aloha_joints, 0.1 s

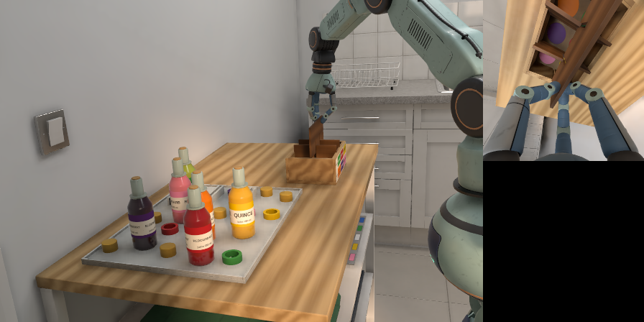R joints 49 42 70 9 60 -50, 424 -472 164, 11 -2 -99, 99 -5 11, 0, tips 0 -14 145, 5 2 145, -4 2 145. Torso joints 304. Base. Camera 127 1021 478, 34 -90 -28, -94 -34 -8
[0.864, 0.731, 1.217, 0.163, 1.048, -0.879, 0.00, 0.000, -0.014, 0.145, 0.005, 0.002, 0.145, -0.004, 0.002, 0.145, 0.304, 0.000, 0.000, 0.000]

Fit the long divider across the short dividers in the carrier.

[0.862, 0.734, 1.224, 0.161, 1.034, -0.875, 0.26, 0.000, 0.015, 0.127, -0.028, -0.016, 0.113, 0.028, -0.016, 0.113, 0.304, 0.000, 0.000, 0.000]
